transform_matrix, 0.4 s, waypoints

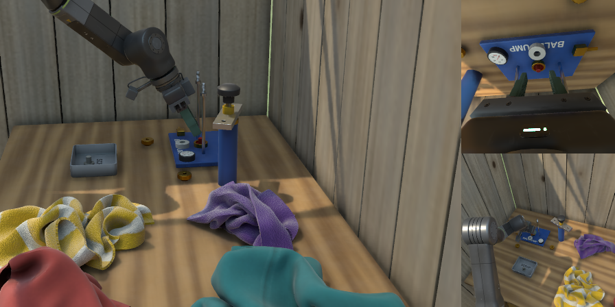R 700 165 64, 47 0 -88, -1 100 0, 46. Base. Camera 550 -1298 575, 15 92 -37, 99 -16 2
matrix: -0.881 -0.014 0.473 0.700 -0.013 1.000 0.005 0.165 -0.473 -0.002 -0.881 0.064; gripper: 0.046
base: 0.000 0.000 0.000

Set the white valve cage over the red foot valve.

matrix: -0.884 -0.014 0.467 0.672 -0.011 1.000 0.010 0.166 -0.468 0.004 -0.884 0.063
